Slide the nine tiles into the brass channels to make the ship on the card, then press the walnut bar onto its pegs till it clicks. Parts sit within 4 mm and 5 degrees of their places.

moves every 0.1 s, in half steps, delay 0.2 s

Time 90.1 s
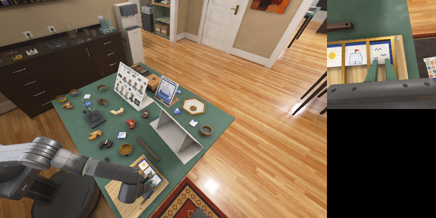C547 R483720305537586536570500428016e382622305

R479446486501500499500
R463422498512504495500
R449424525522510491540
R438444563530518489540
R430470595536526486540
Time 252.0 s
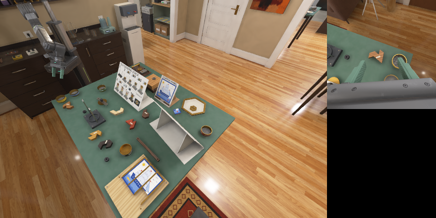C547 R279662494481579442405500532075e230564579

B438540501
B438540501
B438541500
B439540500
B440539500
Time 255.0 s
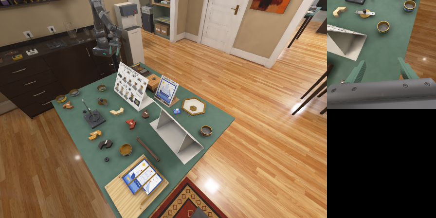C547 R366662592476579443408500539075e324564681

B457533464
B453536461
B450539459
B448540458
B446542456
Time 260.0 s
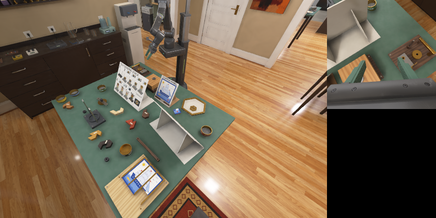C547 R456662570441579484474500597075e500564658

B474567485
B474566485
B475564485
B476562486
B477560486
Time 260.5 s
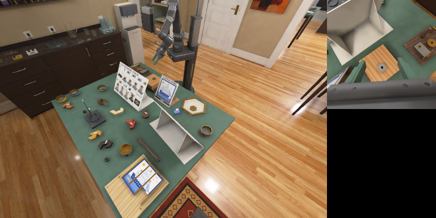C547 R474662547440579487480500598075e523564632

B478557487
B479554488
B480550489
B482547489
B483543490
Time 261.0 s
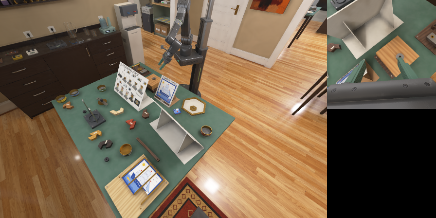C547 R488662526439579490485500599075e542564609

B485538491
B487533492
B488529493
B490525494
B492520496
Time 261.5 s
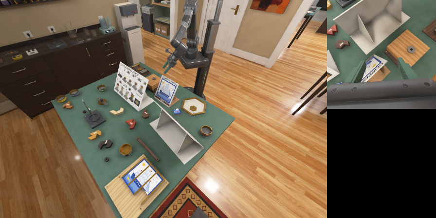C547 R497662512439579492488500599075e553564593

B495514497
B496509498
hold
hold
hold
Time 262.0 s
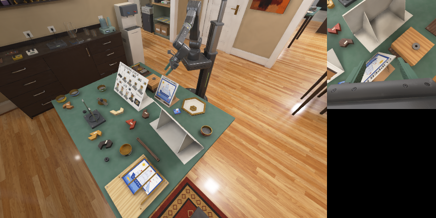C547 R500662507439579493489500599075e557564588

hold
hold
hold
hold
R519492473500498500500
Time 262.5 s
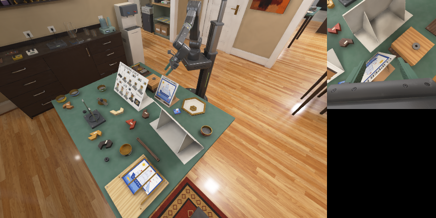C547 R500662507439579493489500599075e557564588

R537486439500496500500
R551488416501494502500
R556490405501494502500
R560492401500494500500
R560498401498492501500
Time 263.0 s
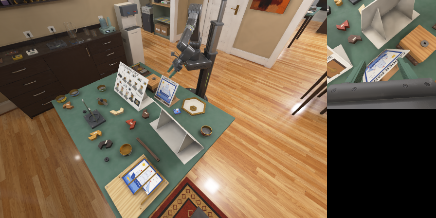C547 R510660490439579491485500599075e560570578

R556520407498492501500
R550544416498492501500
R539574434498492501500
R530594448498492501500
R525606457498492501500
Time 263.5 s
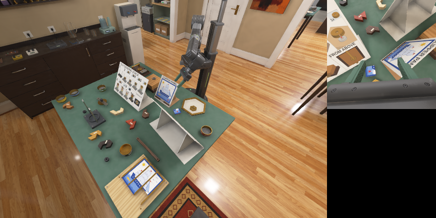C547 R524672464439578486478500598075e565586561

R523608462498492501500
R521606467500492500500
R518600471500492500500
R514582477498494501500
R511560485
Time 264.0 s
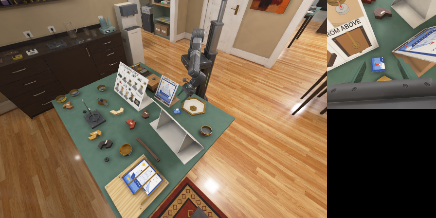C547 R529698455440578483472500596075e566606548

R508530492498498501500
hold
hold
hold
R485528495
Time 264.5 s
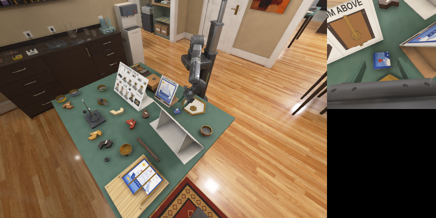C547 R531706453440578481470500595075e567612545

R469554489
R469562489
R480550493
R488544498
R491538499
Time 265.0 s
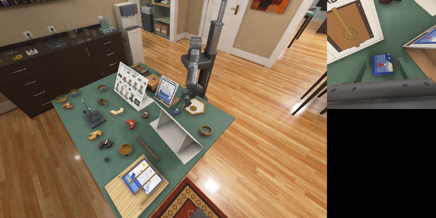C547 R525718450440578481470500596075e563623542

R496520500
R499506503
hold
hold
R501496502500500500476
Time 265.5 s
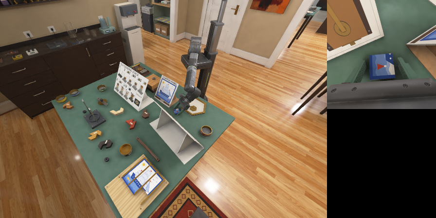C547 R524724450440578481470500595075e562627541

hold
R501498502
hold
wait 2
R501492502500500500492
R501464502
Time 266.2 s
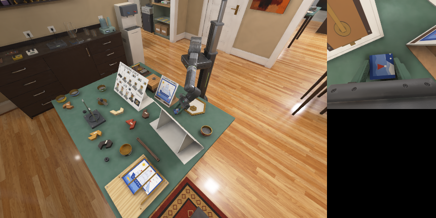C547 R524724450440578481470500596057e562627541

R502430504497498503500
R503406512496490506500
R507396523498480512500
R510390535501468519500
R515386546502458525500
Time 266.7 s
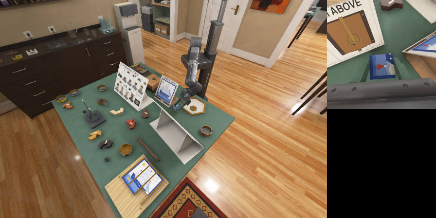C547 R524706452438574475463500593057e564610546

R517384551501452528500
R519384555501448528500
R519388557502448525500
R522394562502446525500
R526406574503444527500
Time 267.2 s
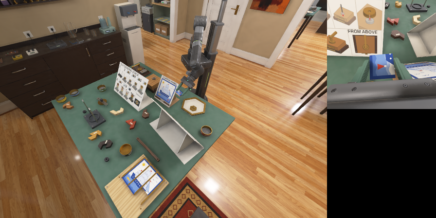C547 R529675465439560447427485567057e569578567

R532420586504444526500
R537446599507446523500
R537472610511450515500
R538492616510460502500
R539500618505470491500
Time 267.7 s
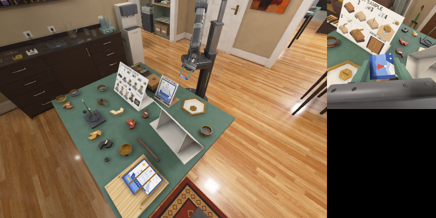C547 R538657489462552424409465522057e572556597

R539510620503478481500
R539520618504480479500
R536542613510474483500
R536564606517466489500
R533580599523460493500
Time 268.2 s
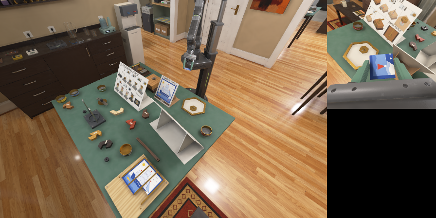C547 R550661521489560420403477496057e573548619

R531588595526456494500
R531594589527454491500
R528592583527456487500
R522578569524464486500
R516556548519474488500
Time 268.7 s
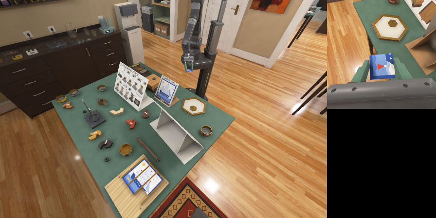C547 R559684546524575438412490454057e565552611

R508530525
R501510508504496498500
hold
hold
hold
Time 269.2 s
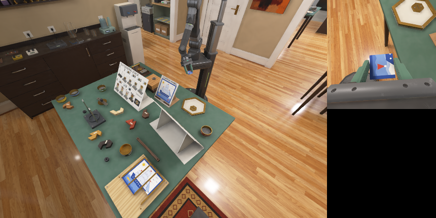C547 R562692553536578449418500443057e559556604

hold
R498500501
R498502501
hold
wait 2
B500499500
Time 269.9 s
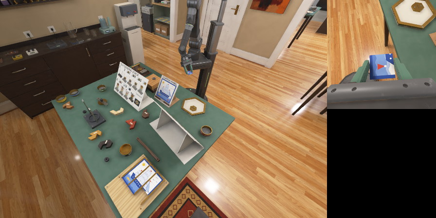C547 R561692552536578449418500443057e559556603

B501496502
B503491503
B505486505
B507481507
B508476508
B509472510
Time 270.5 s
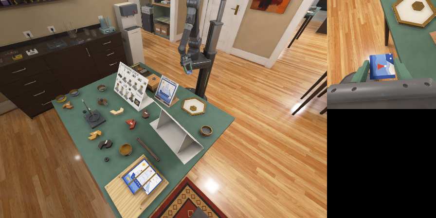C547 R560692556536578449419500442057e556556608

B511468512
B512464513
B514460514
B515456516
B516452517
